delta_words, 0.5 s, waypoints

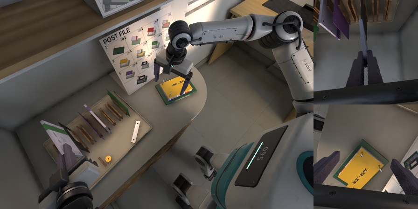R 82 541 375, 0 100 0, -85 0 53, 122. L -266 476 75, -56 52 65, -70 12 -70, 8. Camera 1507, 4 89 45, 100 -5 0

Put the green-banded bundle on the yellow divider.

R left 49 up 50 near 73 ccw 35 open 6 L right 102 down 5 away 57 tipaway 17 cw 8 tipright 27 close 8
